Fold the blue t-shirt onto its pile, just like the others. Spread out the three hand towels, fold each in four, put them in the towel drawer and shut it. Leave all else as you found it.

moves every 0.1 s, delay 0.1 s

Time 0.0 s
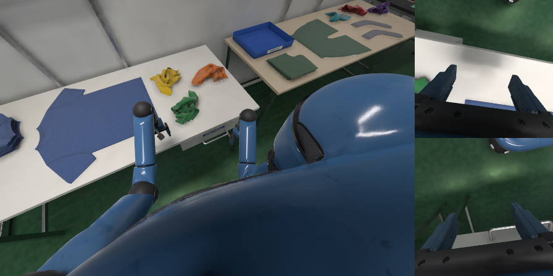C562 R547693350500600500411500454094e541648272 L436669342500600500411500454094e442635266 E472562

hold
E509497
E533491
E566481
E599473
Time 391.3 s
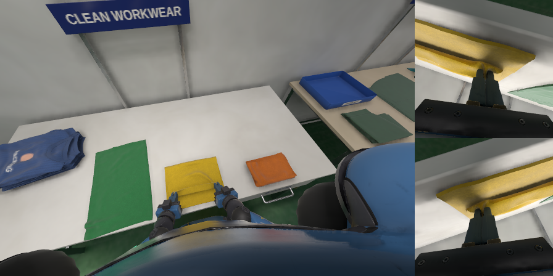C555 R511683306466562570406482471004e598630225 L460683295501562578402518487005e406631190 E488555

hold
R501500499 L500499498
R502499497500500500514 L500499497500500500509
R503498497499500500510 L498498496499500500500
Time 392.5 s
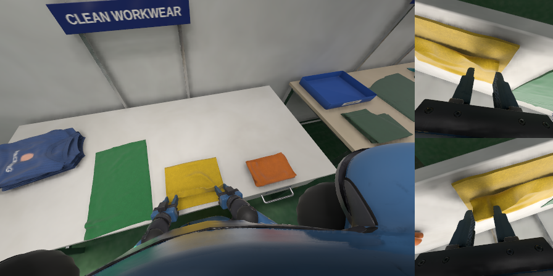C555 R515679302468570564406482472041e599627220 L457679289502570571403518486041e406628186 E488555

R503490496493500497505 L499490496492500500505
R503490496493499497500 L499490495492500500500
R502491497493499497500 L499490496493500500500
R501494498 L500494498
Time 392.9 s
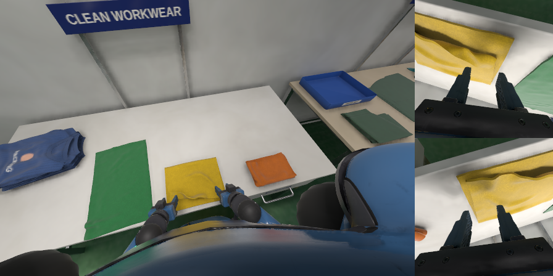C555 R516674300471578555405483473046e594628215 L457674287503578562403516484046e412629183 E488555

hold
hold
hold
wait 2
B499503500
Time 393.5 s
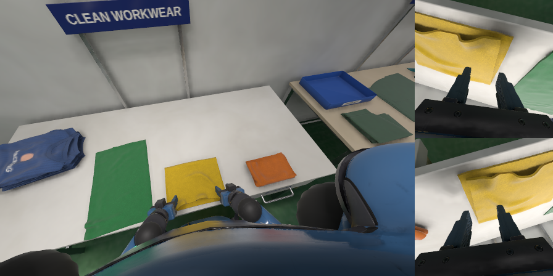C555 R517674300471579554405484473046e592629214 L457673287503579561403516484046e414629183 E488555

B497511500
B495521501
L497500498500501499500 B493530501
B491536501
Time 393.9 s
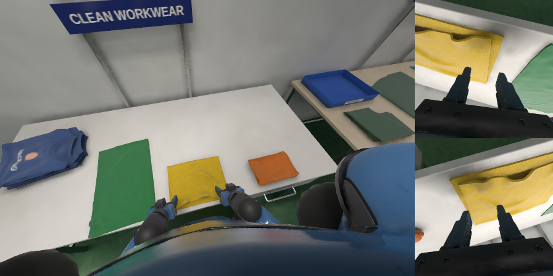C555 R516674300471579554405483473046e592628214 L456673287502579561403515484046e413629183 E488555

B490540501
B490541501
B490539501
B491533501
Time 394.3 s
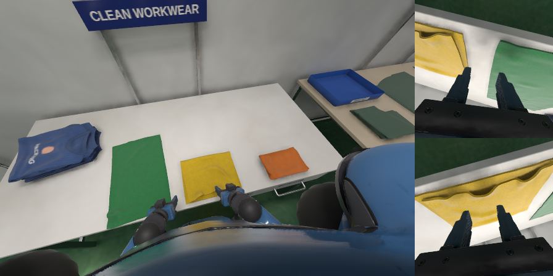C555 R517673300471579554405484473046e595629215 L457673287504579561403516484046e417629183 E488555

B493526501
B496517500
B498508500
hold
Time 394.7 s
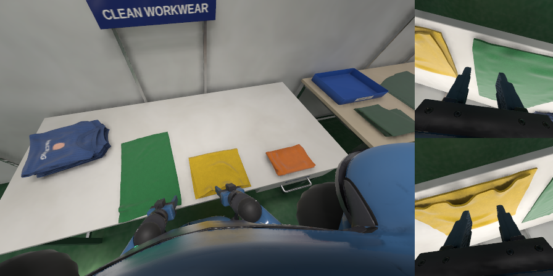C555 R517673300472579554405484473046e593629215 L457674287504579561403517485046e416629183 E488555

hold
hold
hold
hold
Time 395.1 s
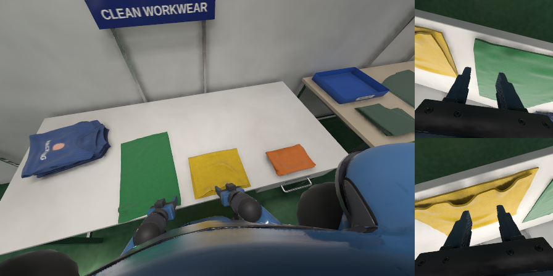C555 R516674300471579554405483473046e591629214 L456673287503579561403516484046e414629182 E488555

hold
hold
hold
R501501501497500498500 L503500504497500500500
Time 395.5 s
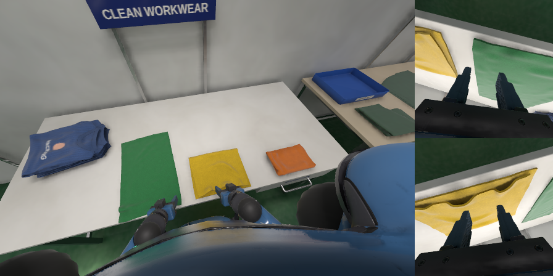C555 R517674300471579554405484473046e592629214 L457673287504579561403516484046e415629182 E488555

R501501501495500497503 L505500510495500500503
R501501502494501497500 L509500518494500501500
R500502504494501496500 L513500525493500501500
R501502506494500496500 L517499532493500500500
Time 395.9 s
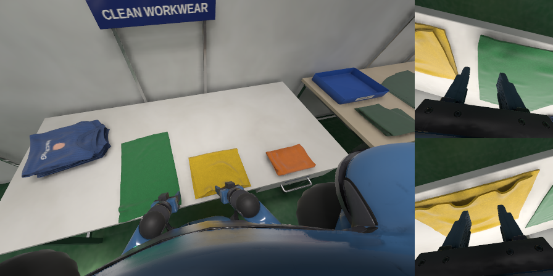C555 R517674301474583549404485475049e587631214 L459674291503583556402515483049e421635189 E488555

R502502507493500496500 L519499537493500500500
R501502507493500496500 L522499540494500500500
R501502506494500496500 L523499542494500500500
R501502506494500497503 L524499541493500501503
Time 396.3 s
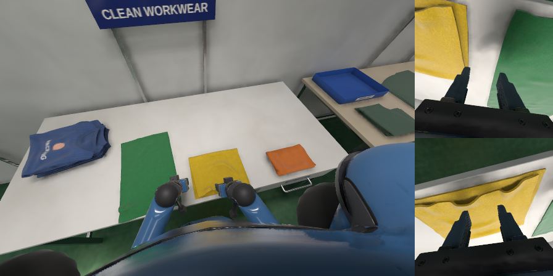C555 R517675303480590539403489477049e577637217 L469673309503589546402512482049e433647211 E488555

R501502506494501497500 L524499539493500501500
R501503505494501496500 L524499535494500500500
R501503504494500496500 L523500531494501500500
R501502504494500497500 L522501526493501500500
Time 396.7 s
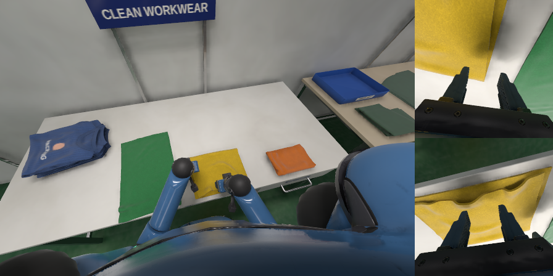C555 R518676306486594531403492478052e570642223 L480673326502593537402509481052e445650235 E488555

R501502503495500497500 L522502524493500500500
R500503503496500497500 L524504524493500500500
R500504502496500498503 L526506524492500500500
R501504502496500498500 L527507524492500500503
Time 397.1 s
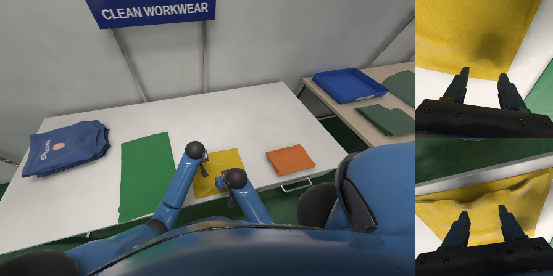C555 R518678307490596524402495479052e566645228 L490675337501597526402507480052e454647253 E488555

R501504503496501497500 L527507523493500500500
R500505502496501497500 L526508521493500500500
R500504502496500498500 L524508520493500500500
R501503502496500498500 L520507517493500500500
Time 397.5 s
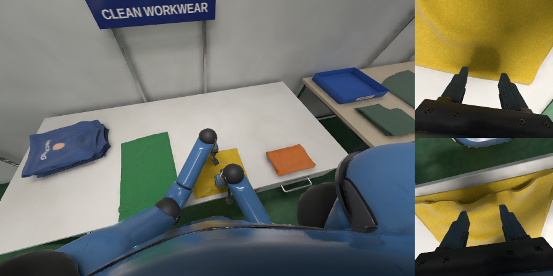C555 R518680308493598518402497480055e562646232 L502679347501599514402503480055e463640268 E488555

R501503500495500497500 L517506513493501500500
R500502500496500497500 L512504508493501500500
R500502500496500498500 L508502504493500500500
L504500502
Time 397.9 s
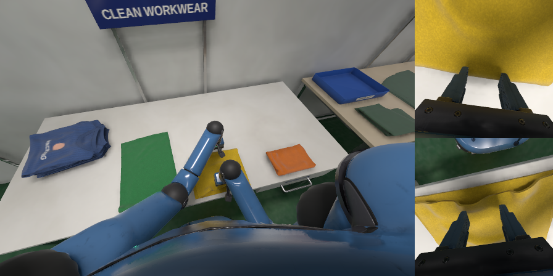C555 R519681309497599512402500480055e560647236 L509681352500600503402501480055e470632280 E488555

L501499501499500500500
hold
hold
R500502499 L499502499
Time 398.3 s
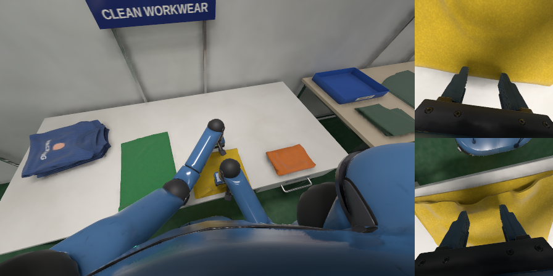C555 R519681309498599510402500480055e559648237 L509681352500600500402500480055e471629282 E488555

R500505500 L499505500
R500508500 L500508500
R500510500 L500510500
R500511500 L499511499
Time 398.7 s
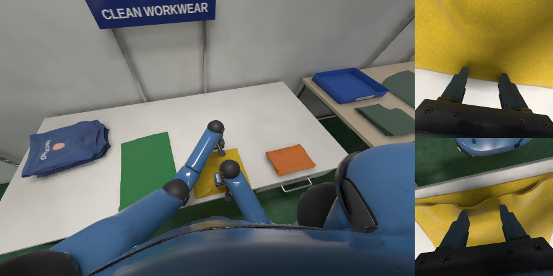C555 R519684309498599510402500480055e559648237 L509684352500600500402500480055e471630282 E488555

R499511500 L499511499
R499508499 L499509500
R500505500500500500494 L500506500500500500494
R500503501 L500504501
